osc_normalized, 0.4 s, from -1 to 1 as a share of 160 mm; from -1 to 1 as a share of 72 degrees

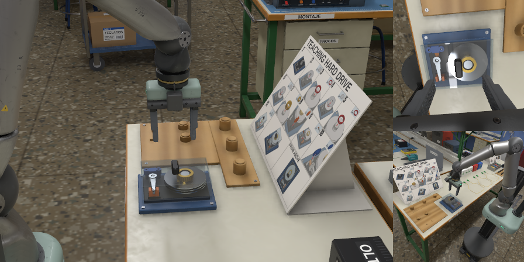R 295 -339 145, 0 0 -100, 1 -100 1, 70. Camera -778 -271 712, 88 -10 -46, -11 -99 0

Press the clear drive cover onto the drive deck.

[0.001, 0.001, 0.172, 0.000, 0.000, 0.000, -0.28]
